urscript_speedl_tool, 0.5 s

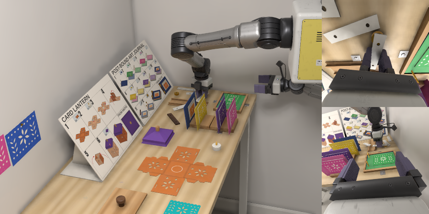R 404 986 2005, -93 6 36, 36 0 93, 94. L 142 1096 2125, 1 100 1, 83 0 -55, 21. Base. Camera 1937, -3 47 88, 100 6 0

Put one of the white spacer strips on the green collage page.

speedl(in_tool([0.000, 0.000, 0.000, 0.00, 0.00, 0.00]), a=5) # right
rq_move(0) # right
speedl(in_tool([-0.001, 0.009, -0.053, 0.00, 0.00, 0.10]), a=5) # left
rq_move(255) # left
set_base([0.000, 0.000, 0.000])
